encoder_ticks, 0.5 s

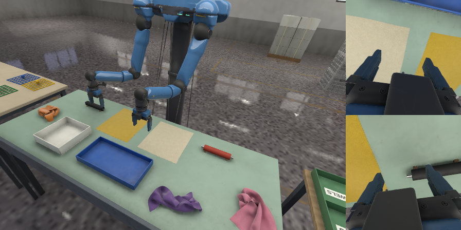R joints 29 9 94 0 -103 -29, 438 -414 110, 0 0 -100, 0 -100 0, 94. L joints -20 21 85 0 -106 20, 530 54 153, 0 0 -100, 0 -100 0, 94. Torso joints 790. Base. Camera 1198 521 824, -75 -31 -58, -43 90 8
2377,2145,3120,2048,878,1719,94,1824,2281,3018,2048,845,2272,94,790,0,0,2048

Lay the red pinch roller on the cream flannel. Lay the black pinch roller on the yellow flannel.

2401,2146,3116,2048,881,1569,90,1894,2218,3095,2047,831,2077,90,790,0,0,2048
